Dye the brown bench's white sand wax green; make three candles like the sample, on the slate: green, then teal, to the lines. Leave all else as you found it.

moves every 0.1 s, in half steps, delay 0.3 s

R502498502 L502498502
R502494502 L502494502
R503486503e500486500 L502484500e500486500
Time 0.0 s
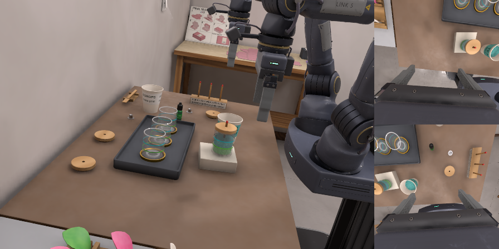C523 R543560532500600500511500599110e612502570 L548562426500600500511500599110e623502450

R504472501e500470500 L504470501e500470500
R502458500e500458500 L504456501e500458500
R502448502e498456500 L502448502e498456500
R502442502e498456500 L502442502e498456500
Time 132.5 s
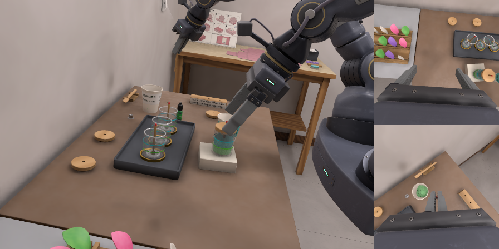C523 R492563555463588529561500579005e581483508 L528561404453588507515500599100e613462378

R419566414500480500500
R433580425500482502500
R451584446500486502500
R469578466500490502500
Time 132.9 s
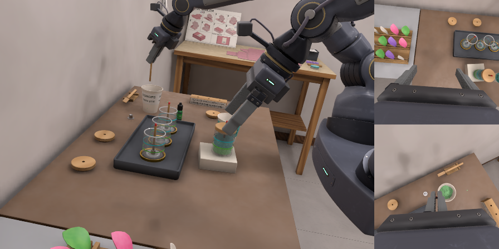C523 R474570537458588523548500588005e572491504 L528562404453588507515500599100e613462377

R484564480
R495540493
R500524498
R500514500
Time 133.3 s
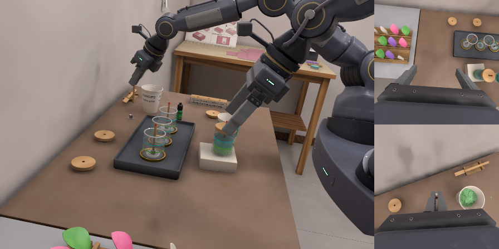C523 R464589526456588519540500592005e561506500 L528562404453588507515500599100e613462377

R500506498
hold
R504498501
hold
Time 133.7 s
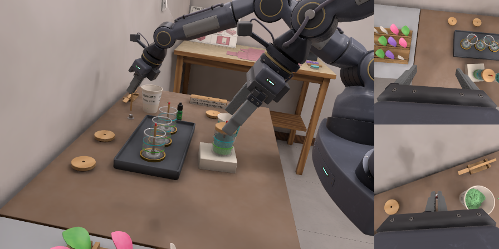C523 R464593525456588519540500592005e559509500 L528562404453588507515500599100e613462377

hold
hold
hold
hold
hold
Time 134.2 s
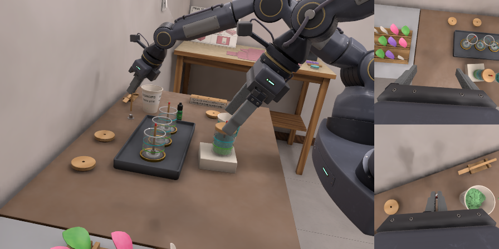C523 R464593525456588519540500592005e560508500 L528562404453588507515500599100e613462377

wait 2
R502500500
R504504501
R504512501
R504516501
R502518500
R502516500
R502512498
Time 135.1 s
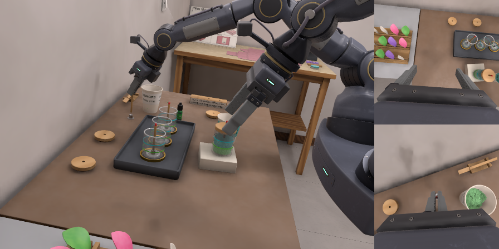C523 R464595526456588519540500592005e559509500 L528562404453588507515500599100e613462377

R502506498
R502502500
R502500500
hold
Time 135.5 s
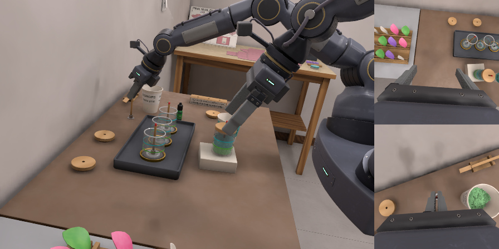C523 R464598526456588519540500592005e558511500 L528562404453588507515500599100e613462377

hold
R502500500
R502502500
R502508500
R502512498
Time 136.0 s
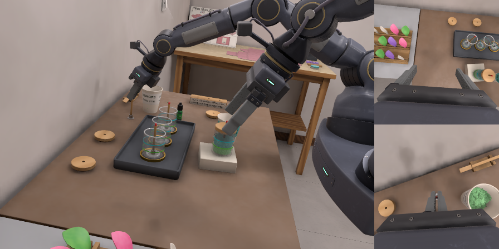C523 R464599526456588519540500592005e558511500 L528562404453588507515500599100e613462377

R502518498
R502524498
R502526500
R504528501
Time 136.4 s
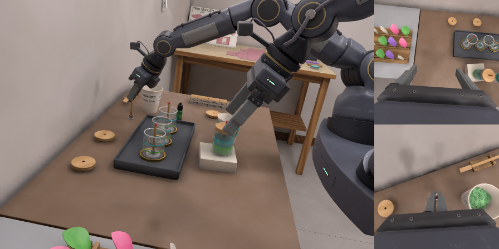C523 R464599526456587519540500592005e558512500 L528561404453588507515500599100e613462378

hold
hold
R504524499
R504520499
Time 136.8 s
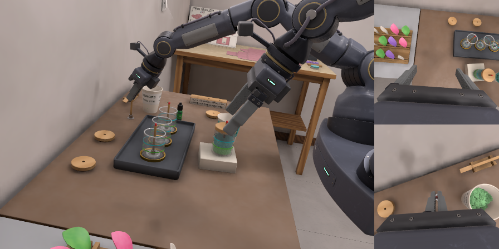C523 R464599526455587519540500592005e558512500 L528561404453588507515500599100e613462378

R504510499
R506500499
R506486499
R504472499500498498500
R502460500
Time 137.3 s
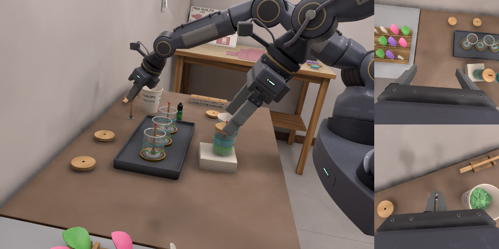C523 R464599526455587519540500592005e558512500 L528562404453588507515500599100e613462378

R504464499500500500500
R502472500
R502480500
hold
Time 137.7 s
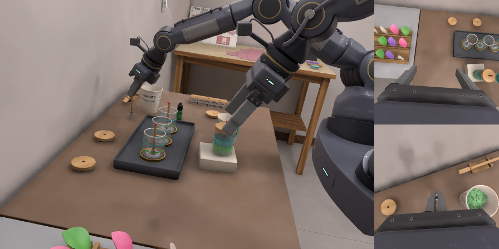C523 R464594526456588519539500592005e560508500 L528561404453588507515500599100e613462377

hold
hold
R506482491500498500500
R513460478500494500500
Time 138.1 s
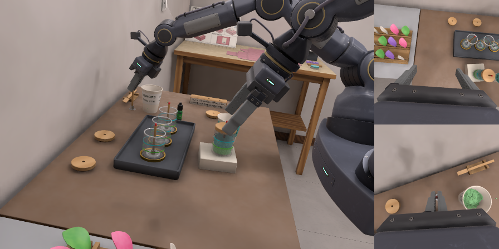C523 R464591526456588519539500592005e560507500 L528562404453588507515500599100e613462377

R527436453500486500500
R546428426500476500500e547424476
R560436399500468500500e558418472
R570452383500464500500
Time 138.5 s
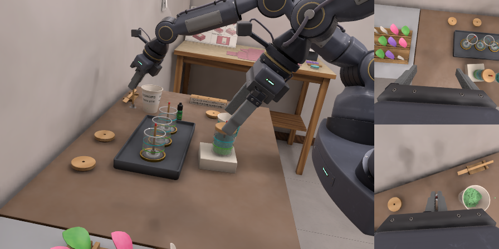C523 R466586523455588518537500593005e564500499 L528562404453588507515500599100e613462377

R575470378500462500500
R575484378500462498500
R566498390500466498500
R556506406500470500500
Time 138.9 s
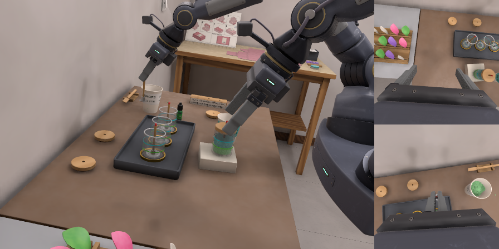C523 R478574501452587507514500599005e577484493 L528562404453588507515500599100e613462377

R538510439500480500500
R522506466498490500500
R509504490
hold
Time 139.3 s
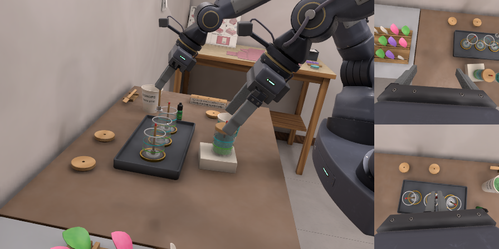C523 R491574479452588496490499600005e584478490 L528562404453588507515500599100e613462377

R502500500500500500500
hold
hold
hold
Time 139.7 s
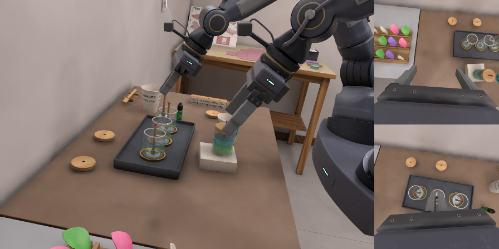C523 R492575477452588494488500599005e584478490 L528562404453588507515500599100e613462377

R502506500
R500516500
R500534498
R500550498
R502560500
R504560501
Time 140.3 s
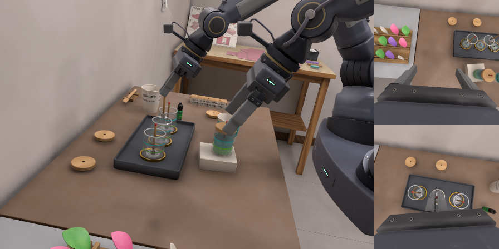C523 R492576477452588494488500599005e583479490 L528562404453588507515500599100e613462377

R504548501
R502534500
R502520500
R502510500500500500511
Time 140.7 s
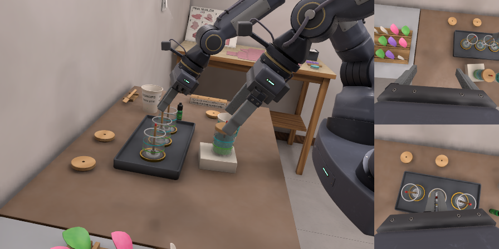C523 R492588476452588494488500599005e577483489 L528562404453588507515500599100e613462377

hold
R502500500
hold
hold
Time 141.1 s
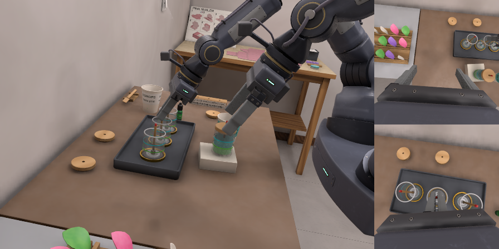C523 R492594476452588494488500599005e574486488 L528562404453588507515500599100e613462377

hold
R506488501
R512476503
R520456504
R524442510500498502540
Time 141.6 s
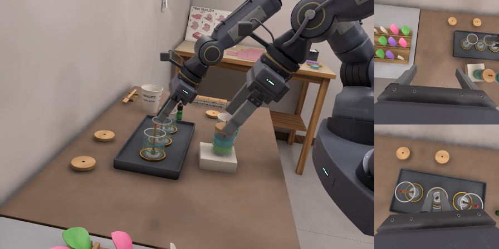C523 R492594476453588494488500599016e575486488 L528562404453588507515500599100e613462377

R519438533499496506540
R511452562498494510540
R503478597495490513540
R498500618494488517540
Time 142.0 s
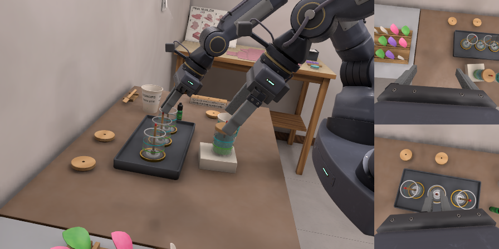C523 R496584478451587494487500599016e582479492 L528562404453588507515500599100e613462377

R495512628494488519540e519534644
R494512624493488521540e525546641
R496514624493488521539e534558641
R498514627495488521500e543570637
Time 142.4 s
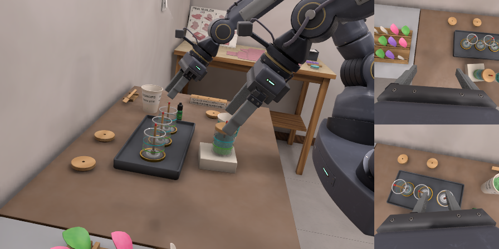C523 R496581499443582487480501598056e587481518 L528562404453588507515500599100e613462377

R495514630495488521500
R495514630495486521500
R497512631497488522500
R499510613498492520500
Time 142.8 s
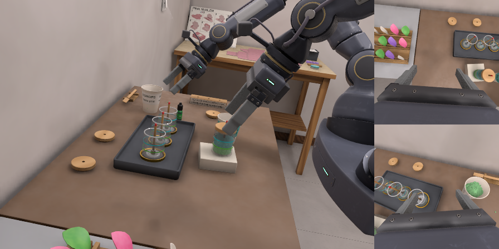C523 R495584524434572479472502596100e596495546 L528561404453588507515500599100e613462377

R500506582496494516500
R501504548498496510500
R501500521
hold
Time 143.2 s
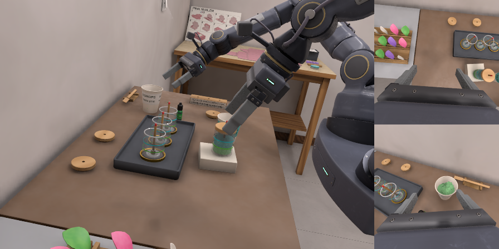C523 R494587549426561472464500593100e606513563 L528561404453588507515500599100e613462377

hold
hold
hold
hold
